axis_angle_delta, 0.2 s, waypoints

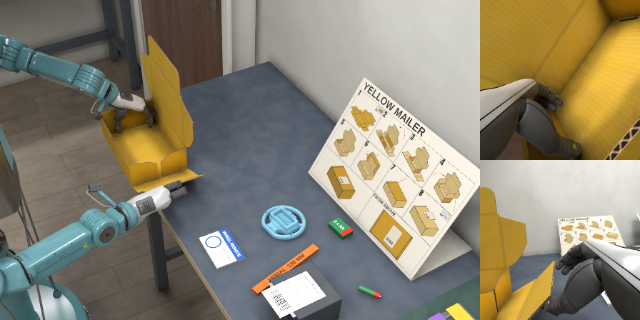R 446 -261 90, 56 62 -55, 83 -42 38, 53, tips 14 13 124, 21 80 125, 4 81 125. L 506 100 18, 4 15 -99, -98 18 -1, 71, tips 15 -4 125, 21 -90 125, 4 -89 125. Base. Camera 41 -1358 1214, 37 65 -66, 87 -49 0

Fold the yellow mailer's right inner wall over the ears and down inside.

right position: 0.6 2.8 2.5; rotation: 0.17 0.91 0.37 6.8; gripper: 5.2; thumb: 0.2 0.1 0.0; index: 0.0 0.0 0.0; middle: 0.0 -0.1 0.0
left position: -0.2 0.3 -1.4; rotation: 0.66 0.75 0.03 0.9; gripper: 5.6; thumb: 0.3 -1.0 0.0; index: 0.1 0.2 0.0; middle: 0.0 0.0 0.0
base: 0.0 0.0 0.0
